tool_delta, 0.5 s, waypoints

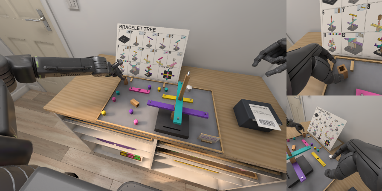R 344 194 286, -49 87 -9, -18 0 98, 20, tips 13 16 105, 13 62 105, 5 36 62, -9 34 56, -18 33 50. L -121 424 536, 47 87 17, 34 0 -94, 20, tips 13 -17 105, 13 -62 105, 5 -37 62, -8 -34 55, -18 -33 50. Base. Camera 493, 0 74 67, 100 0 0

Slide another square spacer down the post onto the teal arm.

R500500500t500500500i500500500m500500499r500501499l500500500 L501500526501501500499t500500500i500500500m500500500r500500500l501500500 B500500500
